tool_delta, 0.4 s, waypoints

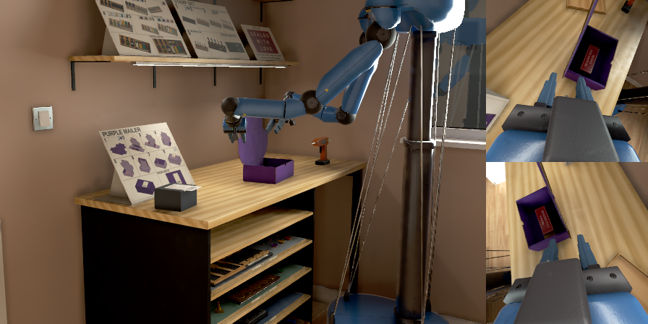R 147 292 2739, -45 67 -58, -77 3 63, 40. L -18 292 2378, 14 67 73, 99 -3 -16, 40. Base. Camera 493, 0 16 99, 100 -1 0

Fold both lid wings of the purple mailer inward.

R500497553497500498460 L498502550500500500460 B500500500
